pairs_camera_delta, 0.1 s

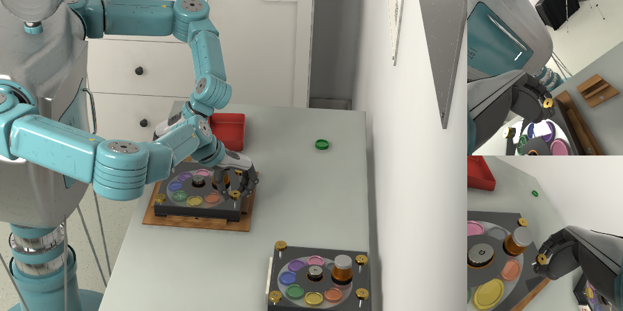R 1 86 1793, 0 83 56, 92 -22 32, 24, tips 16 28 124, 24 66 125, 6 66 124. L -149 5 1914, 2 82 57, 100 -1 -1, 16, tips 14 -32 124, 24 -63 125, 7 -62 124. Base. Camera 1150, -1 -82 -57

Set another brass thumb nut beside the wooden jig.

R: position x=+2 y=-1 z=+0 rotation rx=+0.1 ry=+22.3 rz=+14.8 grip=+2 thumb thumb_x=+0 thumb_y=-1 thumb_z=+0 index index_x=+0 index_y=+1 index_z=+0 middle middle_x=+0 middle_y=+0 middle_z=+0 | L: position x=-1 y=-1 z=+0 rotation rx=-0.5 ry=-21.7 rz=-15.0 grip=-15 thumb thumb_x=+3 thumb_y=-13 thumb_z=-4 index index_x=-1 index_y=+6 index_z=-2 middle middle_x=-1 middle_y=+5 middle_z=-2 | base forward=+0 left=+0 turn_left=+0.0
